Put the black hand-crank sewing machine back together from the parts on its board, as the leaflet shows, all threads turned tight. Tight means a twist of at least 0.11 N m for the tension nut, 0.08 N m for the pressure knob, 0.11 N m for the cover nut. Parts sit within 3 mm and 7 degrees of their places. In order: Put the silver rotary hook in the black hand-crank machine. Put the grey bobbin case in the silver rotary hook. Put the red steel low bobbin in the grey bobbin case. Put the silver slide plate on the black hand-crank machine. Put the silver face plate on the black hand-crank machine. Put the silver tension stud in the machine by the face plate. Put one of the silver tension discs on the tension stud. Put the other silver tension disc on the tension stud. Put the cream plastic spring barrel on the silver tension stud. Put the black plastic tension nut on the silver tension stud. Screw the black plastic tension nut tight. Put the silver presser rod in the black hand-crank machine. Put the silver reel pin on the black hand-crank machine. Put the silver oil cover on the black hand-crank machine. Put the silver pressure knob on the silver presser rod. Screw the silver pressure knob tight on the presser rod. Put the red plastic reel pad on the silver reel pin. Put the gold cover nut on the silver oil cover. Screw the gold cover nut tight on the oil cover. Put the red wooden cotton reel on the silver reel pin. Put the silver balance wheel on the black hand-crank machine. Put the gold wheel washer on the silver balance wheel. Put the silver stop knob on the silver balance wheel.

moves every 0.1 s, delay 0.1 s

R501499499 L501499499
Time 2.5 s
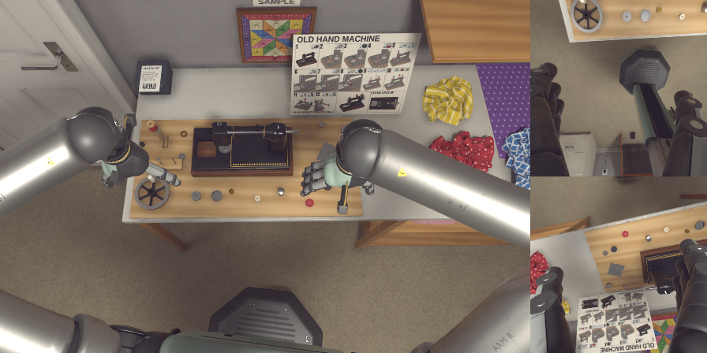C570 R539694312500600499401500512126t500425645i523574647m500574647r477574647e593603261 L428689317500600501599500488126t500576645i523426647m500426647r477426647e384600256

Li500498499r500498499
Li500490495r500490495
R500500498 Li500486493r500486493
L500499498i500480489r500480489
Li500485491r500485491
Li500487491r500487491
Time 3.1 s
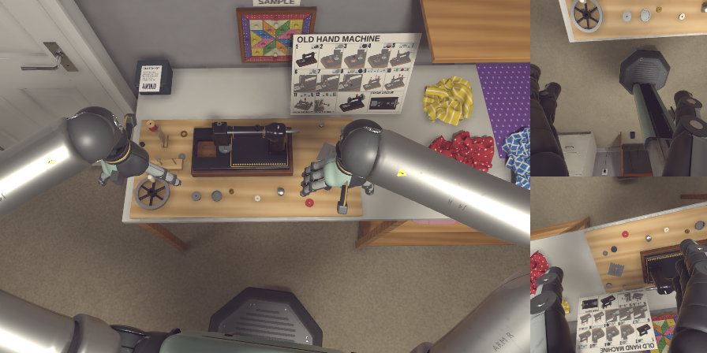C570 R539694312500600499401500512126t500425645i523574647m500574647r477574647e593603261 L428689317500600501599500488126t500576645i523409638m500426647r477409638e384600256

Li500491493r500491493
hold
Li500497497r500497497
B502497497
B509488489
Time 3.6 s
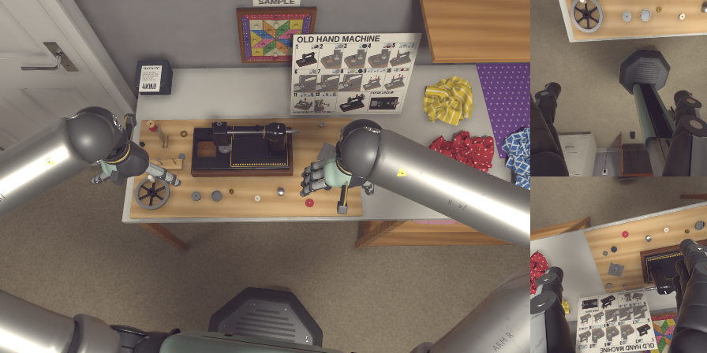C570 R539694312500600499401500513126t500425645i523574647m500574647r477574647e593603261 L428689317500600501599500488126t500576645i523399630m500426647r477399630e384601256

Li500497497r500497497 B517477478
Li500497498r500497498 B524466467
B529458459
B534452453
B535450452
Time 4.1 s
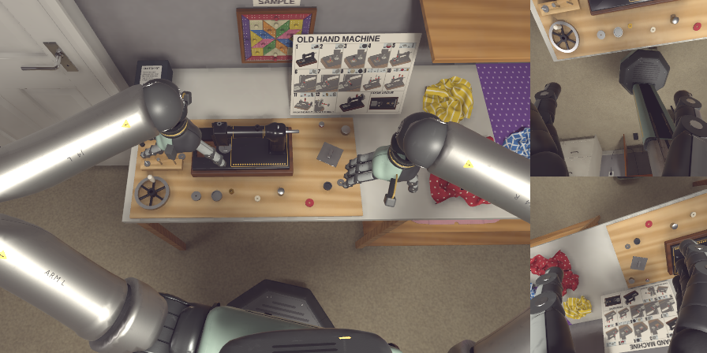C570 R569694315500600499403501524126t500425645i523574647m500574647r477574647e614604259 L459689333500600500597500477126t500576645i523399630m500426647r477399630e406600275

Li500499499r500499499 B534451452
B532454455
B527461462
B521470470
B513481481
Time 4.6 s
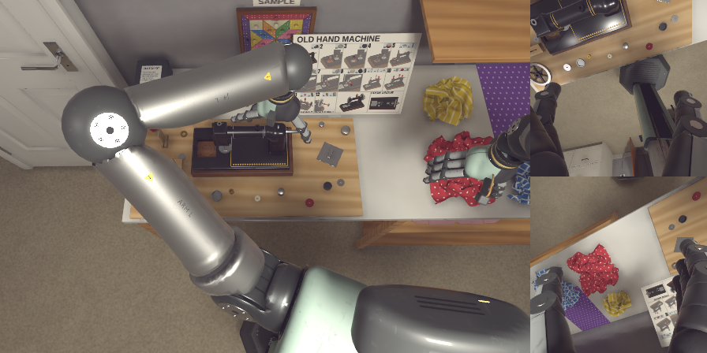C570 R614694314500600499408500539126t500425645i523574647m500574647r477574647e649603251 L509689349500600500592500462126t500576645i523397629m500426647r477397629e446601301

B506491491
hold
hold
hold
hold
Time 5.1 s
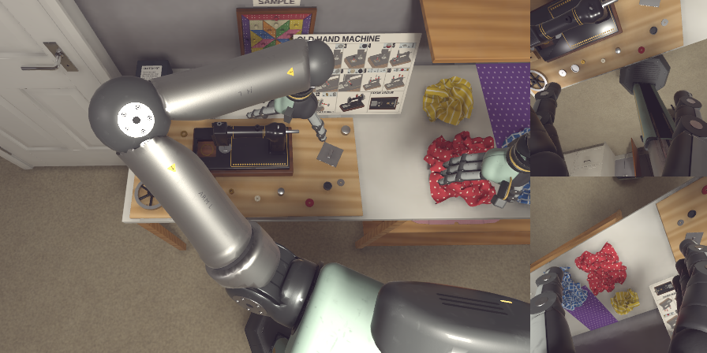C570 R619693312500600499409501541126t500425645i523574647m500574647r477574647e656603248 L514689350501600501591500459126t500576645i523397629m500426647r477397629e455601305

R506501500
hold
hold
hold
hold
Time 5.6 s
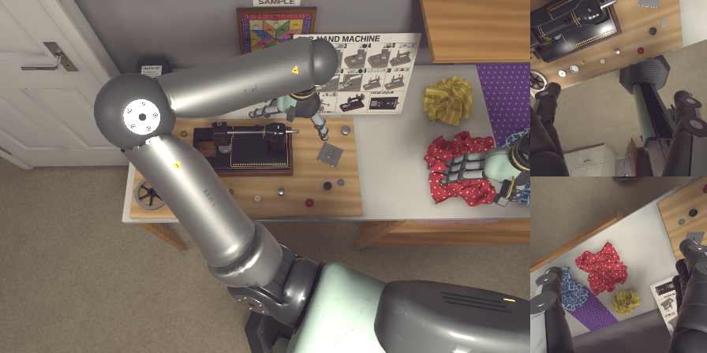C570 R621694313500600499409500541126t500425645i523574647m500574647r477574647e656603248 L516689351500600500591500459126t500576645i523397629m500426647r477397629e456600305

hold
L499499500500499500500
L495499501500496500500
L487500502501492501500e496499495
L478500503502488501500e493498491
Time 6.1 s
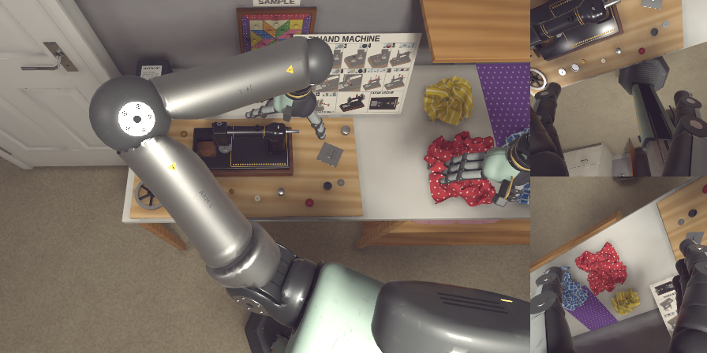C570 R620694313500600499409500541126t500425645i523574647m500574647r477574647e656603248 L513689352500600500593500463126t500576645i523397629m500426647r477397629e455601305

L471500503502484500500e489499488
L464501503502480500500e486501486
L459503502501477500500e484502484
L456505500501474500500e483504482
L454507497501472500500e481506480
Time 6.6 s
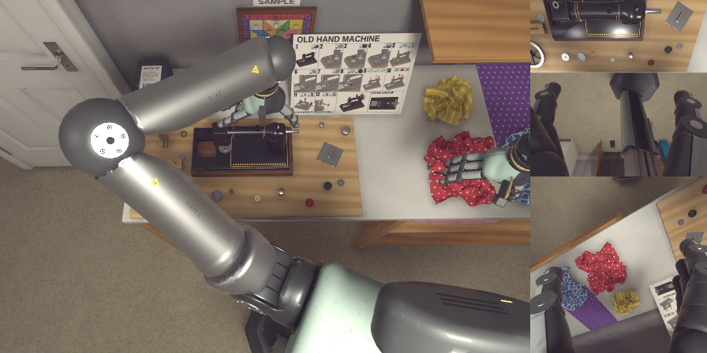C570 R620693313500600499409500541126t500425645i523574647m500574647r477574647e656603248 L495690354500600503600500498126t500576645i523397629m500426647r477397629e447601297

L454510493500472499500e480508480
L454513490500470499500e479509480
L457516487499471498500e480511481
L460518484498471498500e480514481
L466520482497473497500e481516483
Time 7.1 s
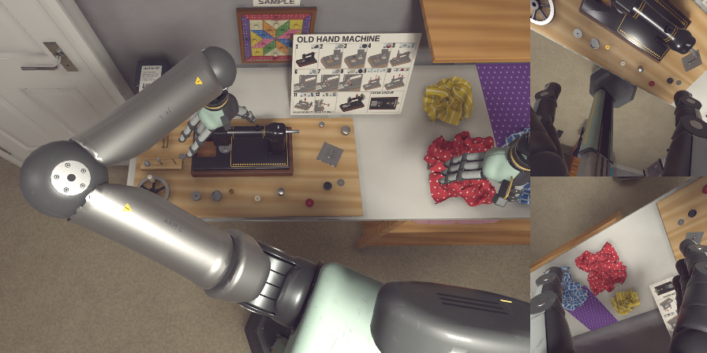C570 R620693313500600499409500541126t500425645i523574647m500574647r477574647e656603248 L470698350503600502586496551126t500576645i523397629m500426647r477397629e434607285

L472522481497475497500
L476522481496477498500
L481522481496479498500
L486520483496482498500e489515492
L491517484496486498500e490515494
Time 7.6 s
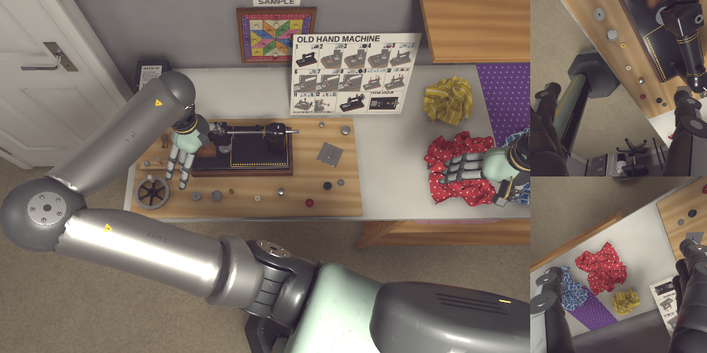C570 R620694313500600499409500541126t500425645i523574647m500574647r477574647e656603248 L456711341509600497556497583126t500576645i523397629m500426647r477397629e425615276

L493514487497489498500e492512496
L496510490498492499500e494509498
L498505494498495499500
L500502496499498500500
hold
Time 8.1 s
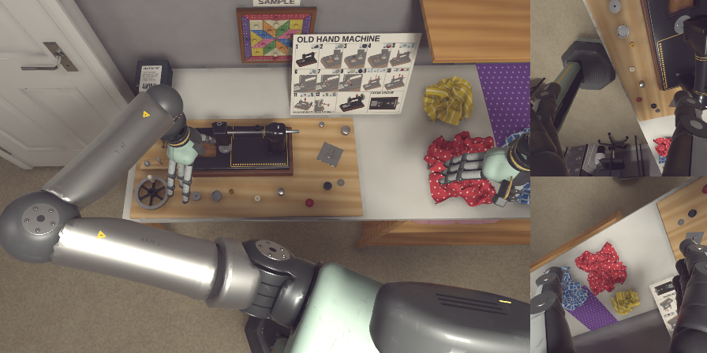C570 R620693313500600499409500541126t500425645i523574647m500574647r477574647e656603248 L453717336513599494541500591126t500576645i523397629m500426647r477397629e421621273

hold
hold
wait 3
L501498498
hold
L501498497
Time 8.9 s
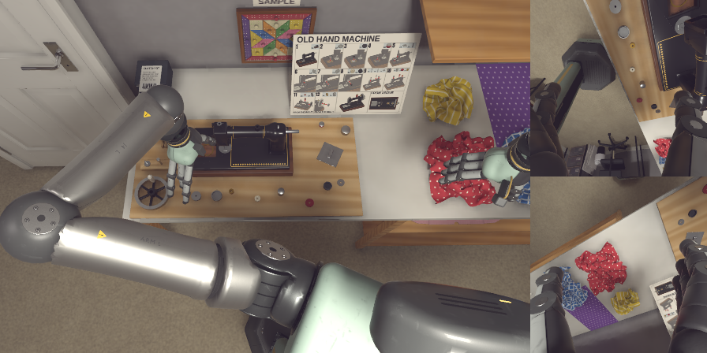C570 R620694313500600499409500541126t500425645i523574647m500574647r477574647e656603248 L454717336513599494542500591126t500576645i523397629m500426647r477397629e421621273

hold
hold
L501508499t500498500m500503500
L501517499t500494500m500506500
L500524499t500491500m500509500
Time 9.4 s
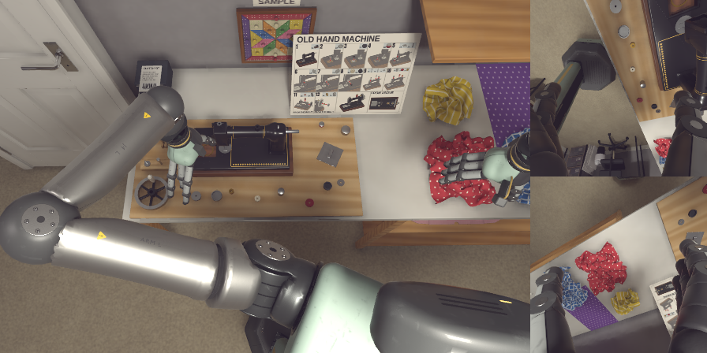C570 R620693313500600499409500541126t500425645i523574647m500574647r477574647e656603248 L454718336513599494542500591126t500575645i523397629m500427647r477397629e421621273

L500527499t500490500m500510500
L501532498t500490500m500510500
L501536498t500492500m500510500
L501538498t500493500m500511500
L501539498t500494500m500511500
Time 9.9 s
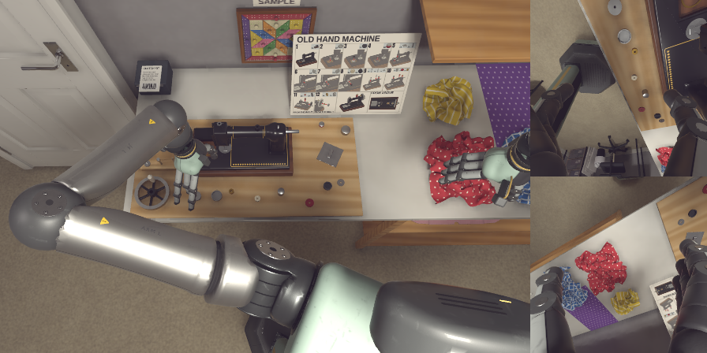C570 R620694313500600499409500541126t500425645i523574647m500574647r477574647e656603248 L454735336513599494542501591102t500562646i523397629m500442647r477397629e419628279

L501539498t500494499m500511500
L500539498t500493499m500511500
L500540498t500492499m500511500
L500540498501499500500t500492500m500512500
L501540498t500491500m500510500
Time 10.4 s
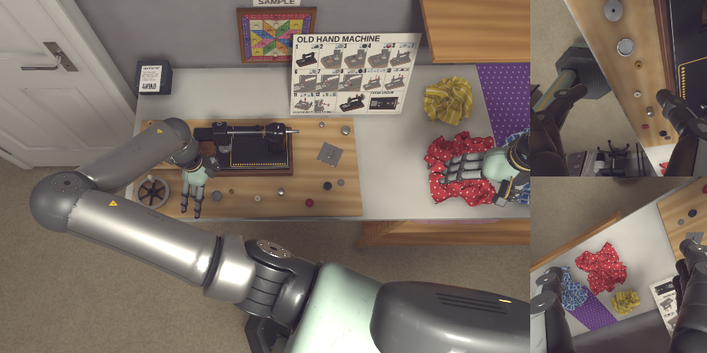C570 R620694313500600499409500541126t500425645i523574647m500574647r477574647e656603248 L454757336513599494542500591077t500553645i523397629m500458647r477397629e417639288

L501538499t500491500m500505500
L500535498t500491500m500503500
L500529499t500491500
L501525498t500490500
L501521498t500495499i500501501m500510498r500501501
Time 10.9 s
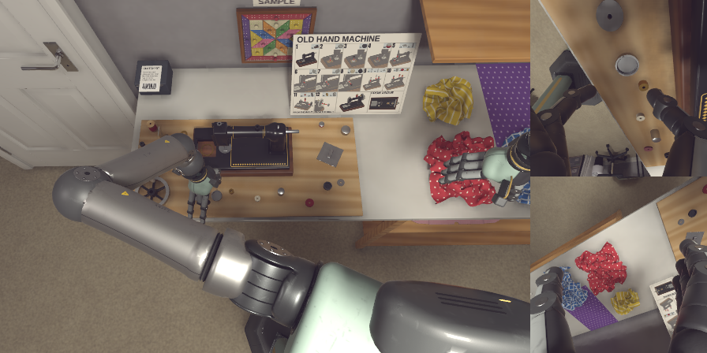C570 R620694313500600499409500541126t500425645i523574647m500574647r477574647e656603248 L454777336513599494541500591057t500541645i523397629m500467647r477397629e418652295

L500517499t500499500i500500501m500501500r500500501
L501513498t500498500m500499500
L500507498500500500500t500498500
hold
Li500499499r500499499
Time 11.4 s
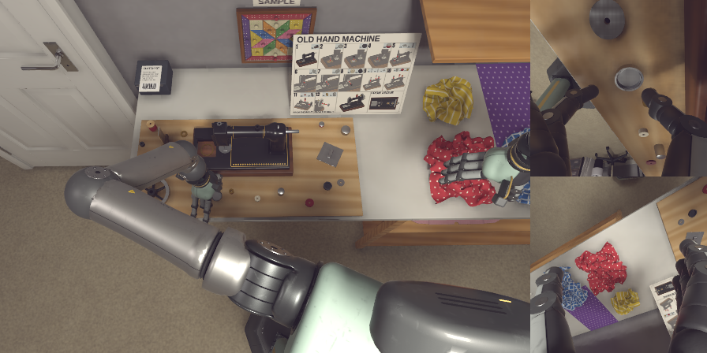C570 R620694313500600499409500541126t500425645i523574647m500574647r477574647e656603248 L454786336513599494541500591049t500536645i523398630m500469647r477398630e418658297

Lt500499500
hold
hold
L501498500
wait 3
L500500500
L501501502
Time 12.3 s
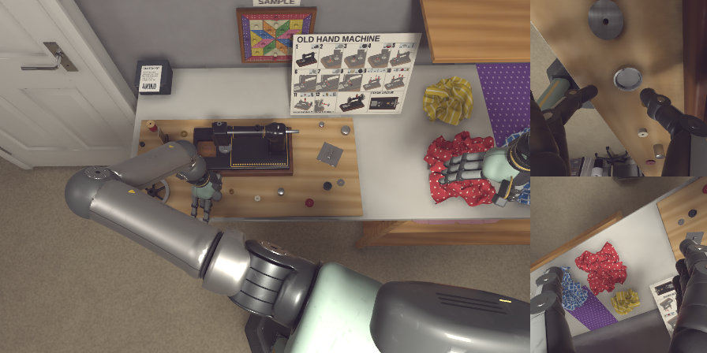C570 R620694313500600499409500541126t500425645i523574647m500574647r477574647e656603248 L454786336513599494541500591048t500534645i523399630m500468647r477399630e418658297

L502502503501501500500
L502503503
L502503502r500498498
L502503502
L501503502
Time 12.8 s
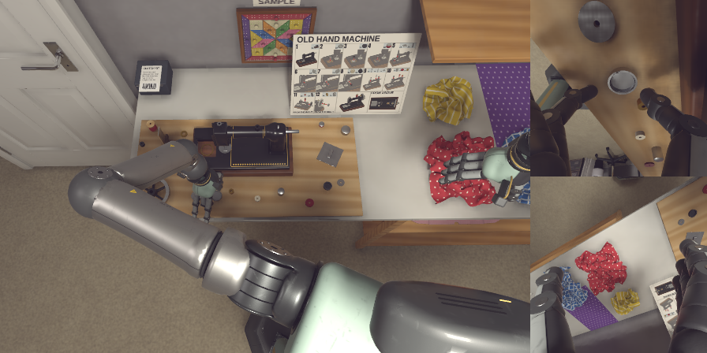C570 R620694313500600499409500541126t500425645i523574647m500574647r477574647e656603248 L455787338513599495542499591048t500534645i523399630m500468647r477399630e419661298

L500503501501500500500
L501504500
L501505499i500498498
L501504499
L500503499
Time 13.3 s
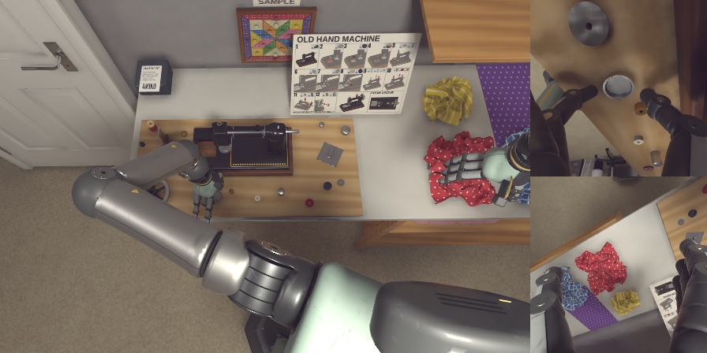C570 R620694313500600499409500541126t500425645i523574647m500574647r477574647e656603248 L455790339513599495542499591048t500534645i523399630m500468647r477399631e419663299

L500503499
L500502499
L500502499
L500502498
L501499499
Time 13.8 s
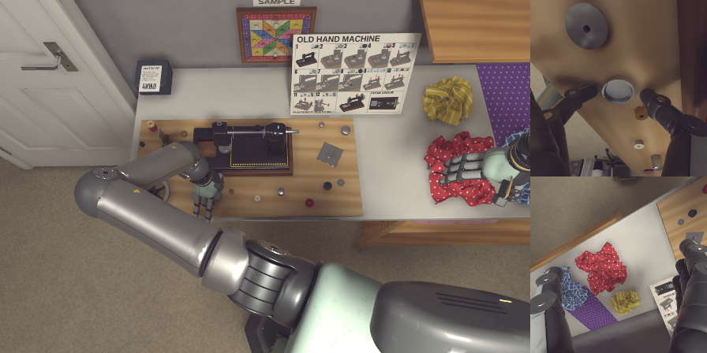C570 R620693313500600499409500541126t500425645i523574647m500574647r477574647e656603248 L455792339513599495542499591048t500534645i523399631m500468646r477399631e419664299

hold
hold
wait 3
Lt500498500i500498498m500501500r500498498
L500499498t500495500m500505500
hold
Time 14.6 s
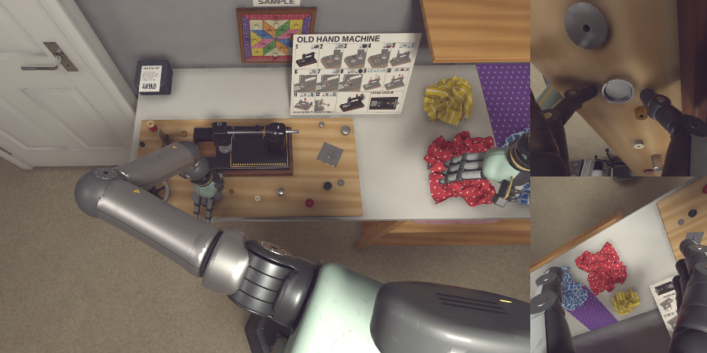C570 R620694313500600499409500541126t500425645i523574647m500574647r477574647e656603248 L455792339513599495542499591048t500534645i523399631m500468646r477399631e419664299

Lt500495500i500498498r500498498
L500499499t500495500m500505500
Lt500495500m500505500
Lt500495500m500505500
Lt500499500m500505500
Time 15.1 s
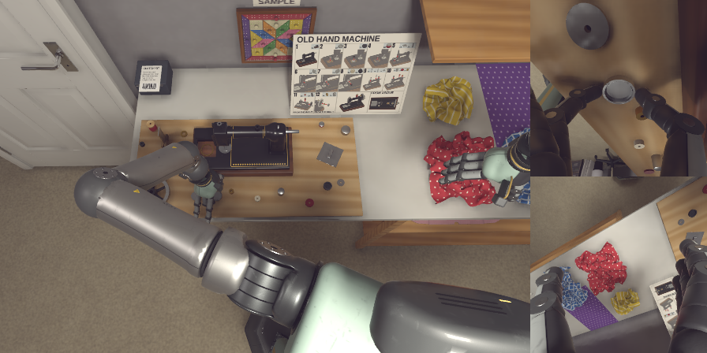C570 R620694313500600499409500541126t500425645i523574647m500574647r477574647e656603248 L455792339513599495542499591035t500527645i523400632m500474647r477400632e419664299

Lt500498499i500498498m500504499r500498498
L501500499t500496499i500501501m500507498r500501501
L501501499i500503502r500503502
Lt500495499i500504503m500507498r500504503
hold
Li500506504r500506504
Li500506504r500506504
L500498499i500506504r500506504
L500490499i500505503r500505503
L501481499
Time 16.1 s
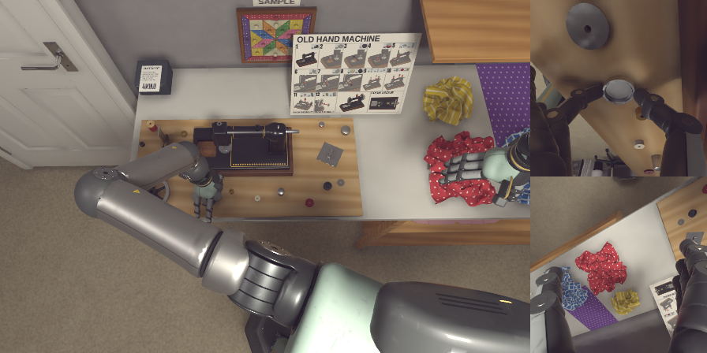C570 R620694313500600499409500541126t500425645i523574647m500574647r477574647e656603248 L455792339513599495542499591033t500526645i523409638m500475646r477409638e419664299

L501476498
L501474498
L500477498
L500482499
L500489499
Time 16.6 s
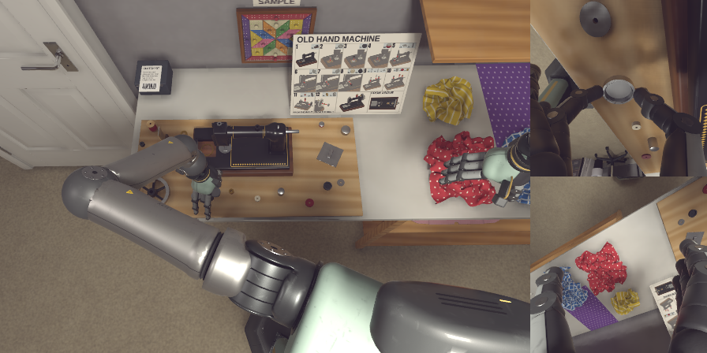C570 R620693313500600499409500541126t500425645i523574647m500574647r477574647e656603248 L455780339513599496542498591033t500526645i523412640m500475646r477412640e418656296

hold
L501499499
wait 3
L501499498
hold
L500499498
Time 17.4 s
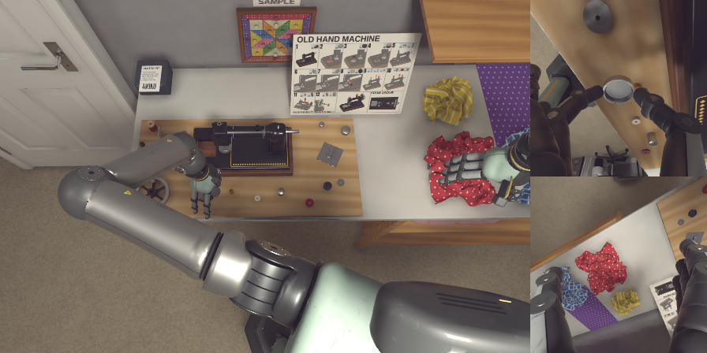C570 R620694313500600499409500541126t500425645i523574647m500574647r477574647e656603248 L455778338513599495542499591033t500526645i523412640m500475646r477412640e418654296

hold
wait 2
L500487499
L500473499
L501461499
L501455497
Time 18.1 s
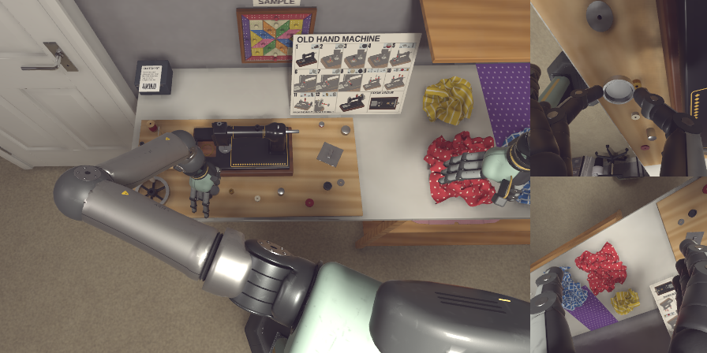C570 R620694313500600499409501541126t500425645i523574647m500574647r477574647e656603248 L455773339513599496542498591033t500526645i523412640m500475646r477412640e418650294

L501451498
L500450498
L500451498e501477482
L500451499e502480483
L501450499500501500500e503481484
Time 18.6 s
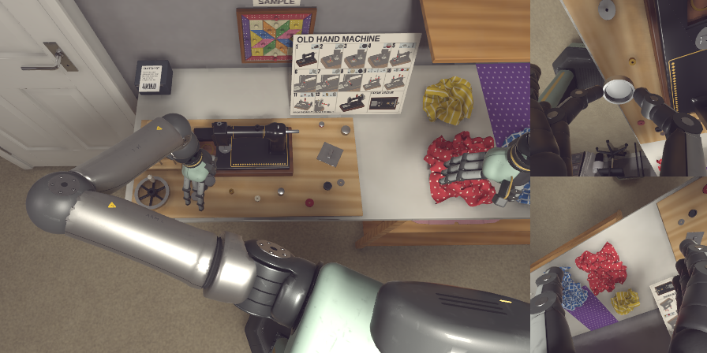C570 R620694313500600499409500541126t500425645i523574647m500574647r477574647e656603248 L455748338513599496542498591033t500526645i523413640m500475646r477412640e418634285

L501451498
L501453498
L501455499
L501466498499500500500
L500475499
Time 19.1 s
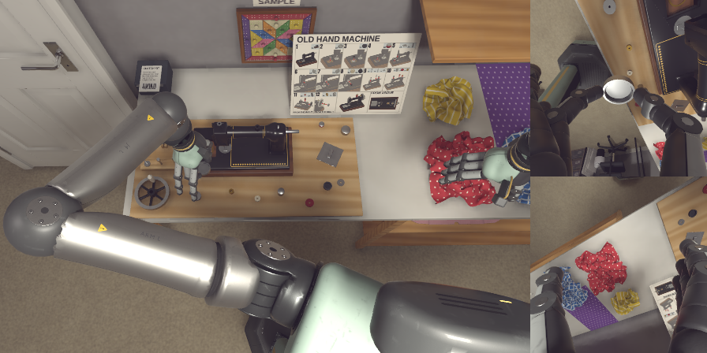C570 R620694313500600499409500541126t500425645i523574647m500574647r477574647e656603248 L455722337513599496542498591033t500526645i523413640m500475646r477412640e420623275

L500487499
hold
hold
hold
hold
L500499498500501500500
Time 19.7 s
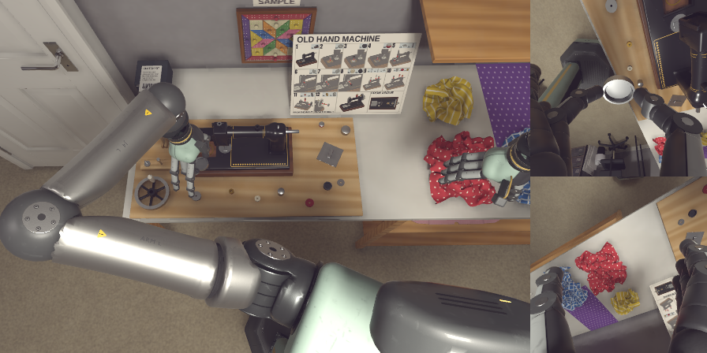C570 R620694313500600499409500541126t500425645i523574647m500574647r477574647e656603249 L455716338513599495542499591033t500526645i523413640m500475646r477412640e421621274

L497499496500505500500
L493499491501511500500
L489499487501516500500
L485499484501520500500
L485499484501521499500
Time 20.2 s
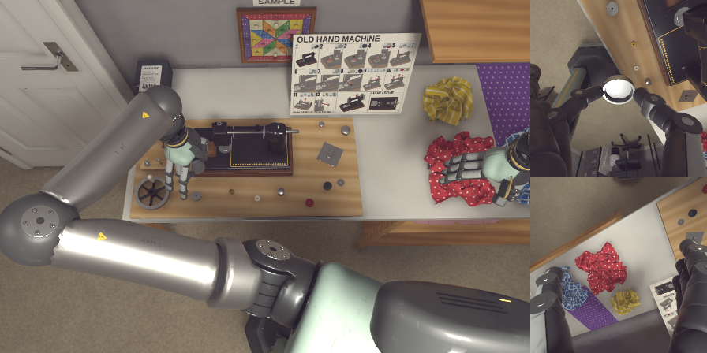C570 R620694313500600499409500541126t500425645i523574647m500574647r477574647e656603248 L452716335512599494555498583033t500526645i523413640m500475646r477412640e422619271

L487498486500519499500
L491498490500513500500
L496499494500506500500e504494499
L499499497500502500500
hold
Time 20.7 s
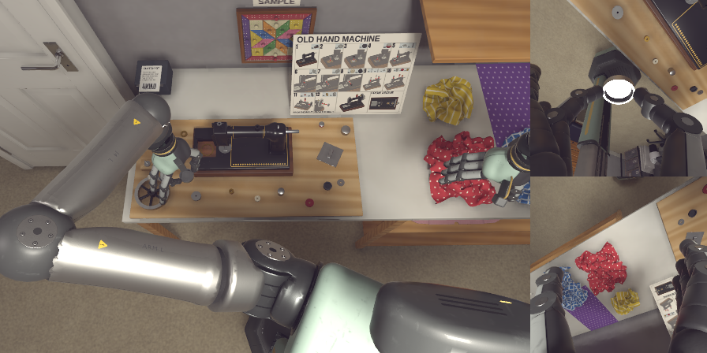C570 R620694313500600499409500541126t500425645i523574647m500574647r477574647e656603249 L446716329511599491576497564033t500526645i523413640m500475646r477412640e424614267

hold
hold
L494508499502499499500
L488519501505498497500
L488532506508497495500
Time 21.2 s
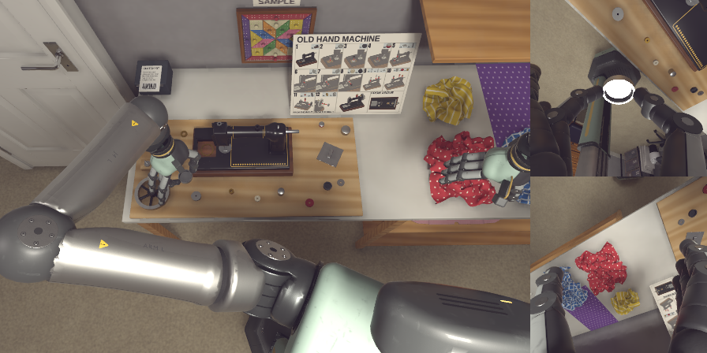C570 R620694313500600499409500541126t500425645i523574647m500574647r477574647e656603248 L444718329512599493576495565033t500526645i523413640m500475646r477412640e424615266

L490543512510495494500
L493549518510494493500
L496549522510494494500
L498548527508493496500
L499546532506492498500
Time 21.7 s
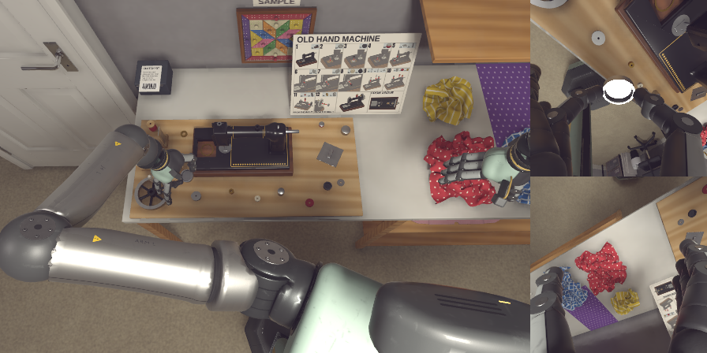C570 R620693313500600499409500541126t500425645i523574647m500574647r477574647e656603248 L440743339523597511568476569033t500526645i523413640m500475646r477412640e417628268

L500542537502492500500
L500539542499493501500
L502533546496495503500
L504528548494498506500
L508520546491505507500
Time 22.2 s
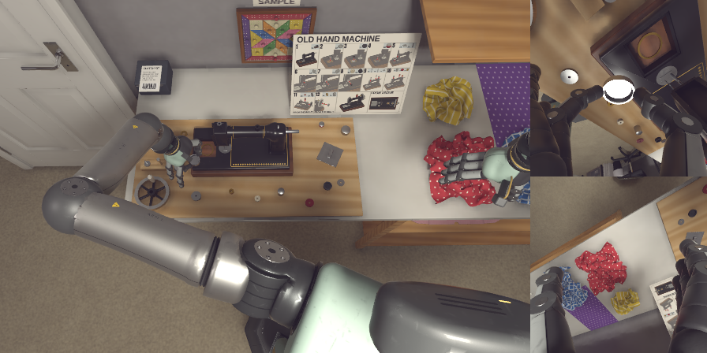C570 R620694313500600499409500541126t500425645i523574647m500574647r477574647e656603248 L440764362521597511560478577033t500526645i523413640m500475646r477413640e416649289

L512514542489511507500
L514510530490514506500e537553552
L514509516492513504500e534531540
L508510507496509503500e523515525
L503514500
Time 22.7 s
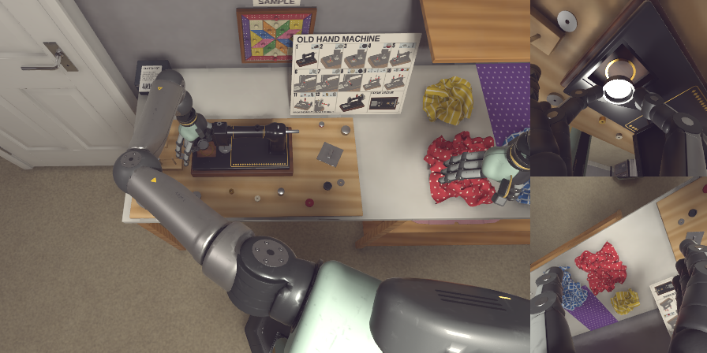C570 R620694313500600499409501541126t500425645i523574647m500574647r477574647e657603248 L445772379512599492575496566033t500526645i523413640m500475646r477413640e430676314

L501510499
hold
hold
hold
hold
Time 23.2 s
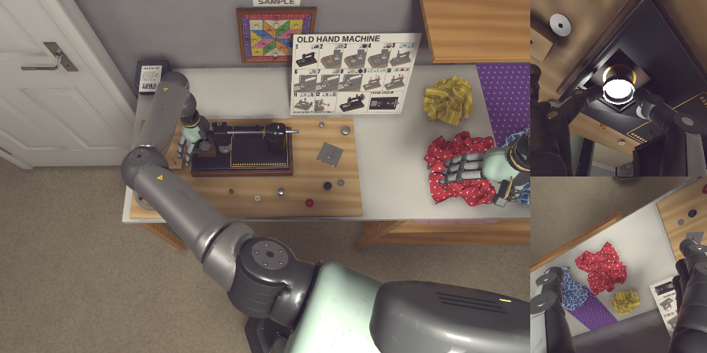C570 R620693313500600499409500541126t500425645i523574647m500574647r477574647e657603248 L445776379511599492577497564033t500526645i523413640m500475646r477413640e433679316

hold
L500499498
L500502498
L501504498501500500500
L502504499
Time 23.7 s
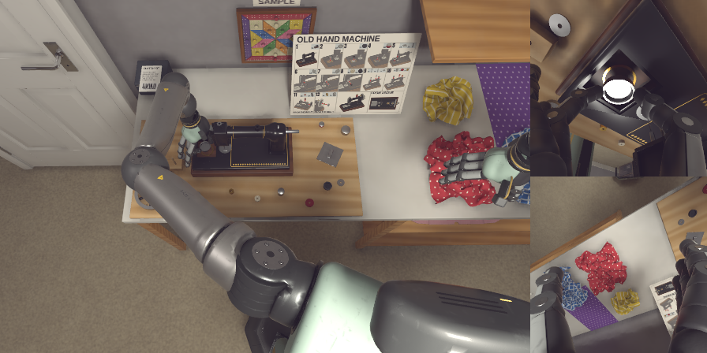C570 R620694313500600499409500541126t500425645i523574647m500574647r477574647e657603248 L445777379511599492577497564033t500526645i523413640m500475646r477413640e433679316

L501503499
L502504498
L501504498
L501504498
L500504498
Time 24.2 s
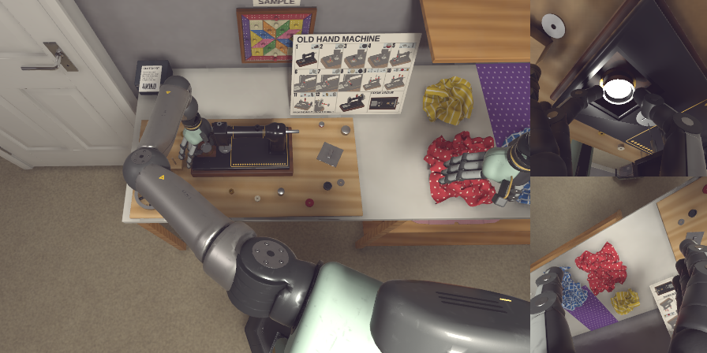C570 R620694313500600499409500541126t500425645i523574647m500574647r477574647e657603248 L446780379511599492577497564033t500526645i523413640m500475646r477413640e434680317

L500502498
L501501499
L501501499
L501501498
L501501498
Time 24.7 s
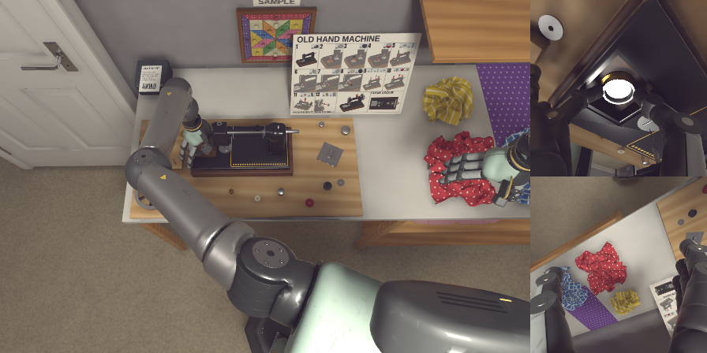C570 R620694313500600499409500541126t500425645i523574647m500574647r477574647e657603248 L446782379511599492577497564033t500526645i523413640m500475646r477412640e434681317

L500501499
L500498499
hold
hold
L501499498
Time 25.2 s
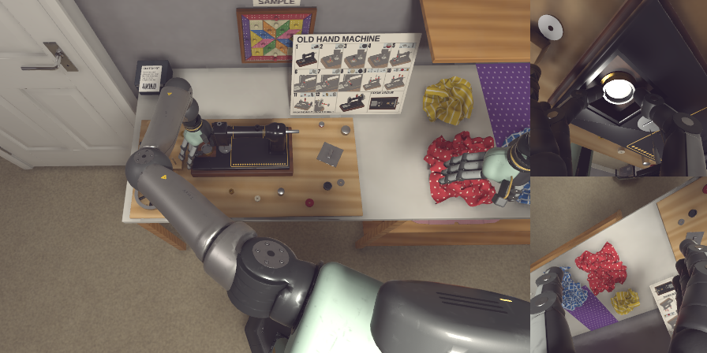C570 R620694313500600499409500541126t500425645i523574647m500574647r477574647e656603248 L446782379510599492577497564033t500526645i523413640m500476646r477412640e434681317

hold
hold
Li500501501m500505500r500501501
L500499499t500498500i500501500m500502500r500501500
Lt500501500i500500499m500500499r500501500
Li500499500m500499499r500500499
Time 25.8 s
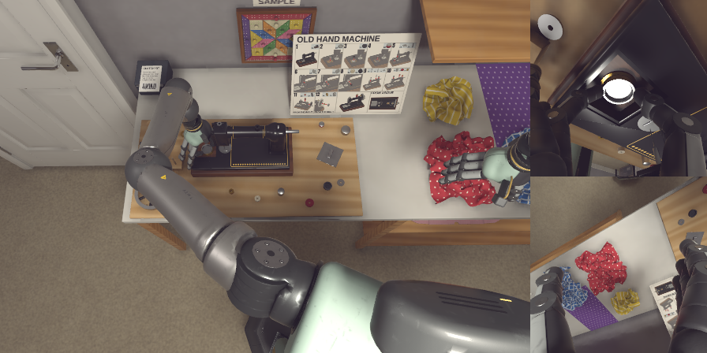C570 R620694313500600499409500541126t500425645i523574647m500574647r477574647e656603248 L446782379510599492577497564033t500526645i523413641m500475647r477412640e434681317

L500499499501500499500t500501500r500499500
Lm500498500r500501501
Lt500502500i500501500m500496501r500501501
Lt500503500m500495501
Lm500494501
hold
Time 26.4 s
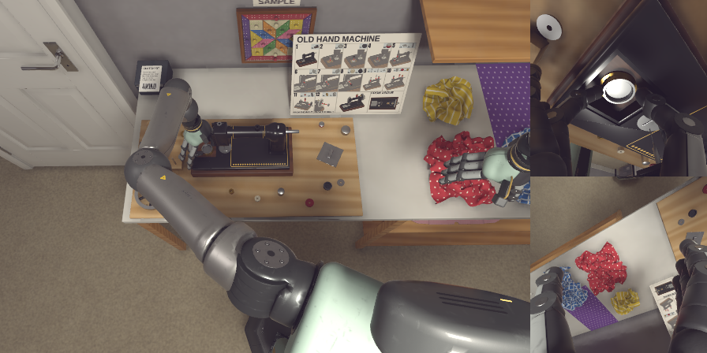C570 R620694313500600499409500541126t500425645i523574647m500574647r477574647e656603248 L446782379511599493577496564037t500529645i523413640m500475646r477412639e434681317

Lm500493501
hold
Lt500502500m500492501
Lm500492500
Lm500491500
hold
L500499498500500500500t500503500m500490501
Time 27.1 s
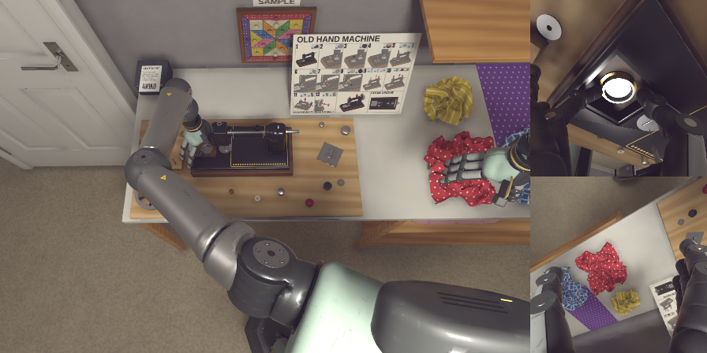C570 R620694313500600499409500541126t500425645i523574647m500574647r477574647e656603248 L446782379511599493577496564038t500530645i523413640m500474645r477411639e434681317

L500492498r500502501
L500484498
L500478498m500493501r500501501
L500477498t500501500i500494496m500503500r500493496
L497477503t500499500i500491494m500506500r500490493
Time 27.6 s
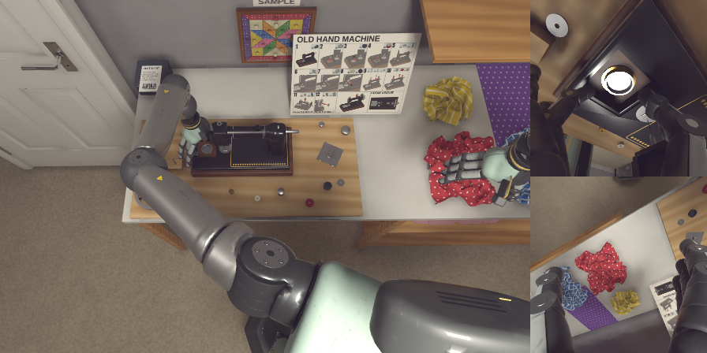C570 R620694313500600499409501541126t500425645i523574647m500574647r477574647e656603248 L446777379511599493576496564050t500532645i523413640m500465646r477413640e432679316

L493478509t500499500i500490493r500489492
L491483511i500492494r500491493e510494513
L491488510i500493495r500494495e510493512
L494491506i500495496r500496497e507496509
L499496500
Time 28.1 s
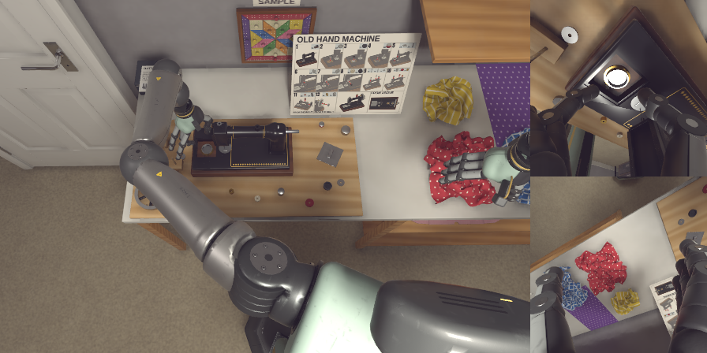C570 R620694313500600499409500541126t500425645i523574647m500574647r477574647e656603248 L442767384511599493576496564044t500532645i523400632m500470646r477400631e434675319

hold
Li500497497
Lt500499500i500497497m500501500
L498499490t500498500i500497497m500503500
L495498478t500495499i500500499m500507499r500503502
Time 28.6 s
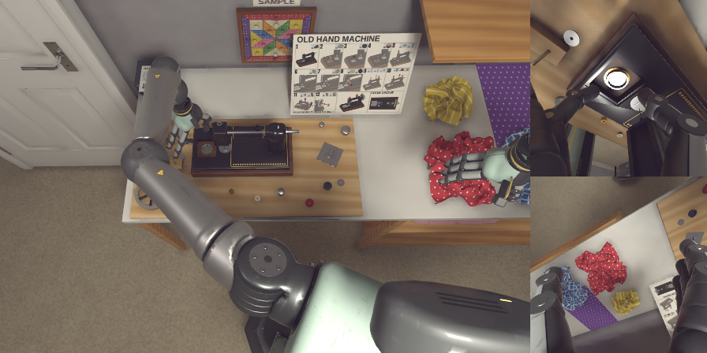C570 R620693313500600499409500541126t500425645i523574647m500574647r477574647e657603248 L441766384511599493576496564043t500531645i523400632m500470646r477397629e434674319

L496499462502502499500t500499500i500497497m500501500r500500499
L500500450503505497500r500499499
L512502447504508495500i500493494
L526505450505511494500
L539508457505514494500i500496496
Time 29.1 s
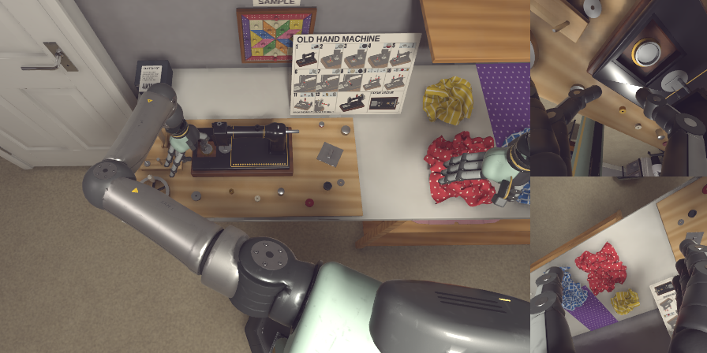C570 R620693312500600499409500541126t500425645i523574647m500574647r477574647e657603248 L441767364514599496581491559039t500529645i523401633m500473646r477397629e420664301

L548508466504515495500
L553506473504516496500
L554505477503516497500
L555503480503516499500
L557503483503516500500
